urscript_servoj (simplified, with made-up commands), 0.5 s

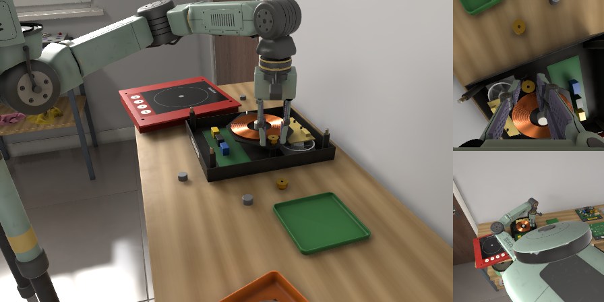R joints -6 100 83 98 79 96 48, 593 -359 70, 0 0 -100, -62 78 0, 30. Torso joints 610. Base. Camera 15 -794 441, 61 62 -50, 70 -72 -3
servoj([-0.1011, 1.7388, 1.4428, 1.7167, 1.3834, 1.6681, 0.8333])
rq_move(191)
set_torso([0.610])
set_base([0.000, 0.000, 0.0000])

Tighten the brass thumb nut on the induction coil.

servoj([-0.1069, 1.8235, 1.5131, 1.7151, 1.3124, 1.5903, -0.3583])
